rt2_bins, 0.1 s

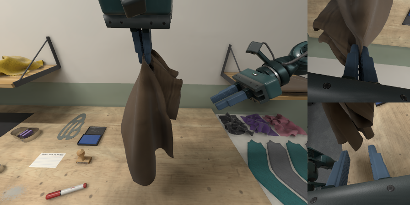R 428 -185 1021, 3 81 -59, 99 -9 -8, 32. L 418 20 1148, 41 -6 -91, 17 98 2, 4. Base. Head 0 32. Camera 119 0 1209, 85 0 -52, 0 -100 0

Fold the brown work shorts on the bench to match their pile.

0 128 134 134 141 125 127 181 128 128 128 128 128 128 255 128 128 128 128 128
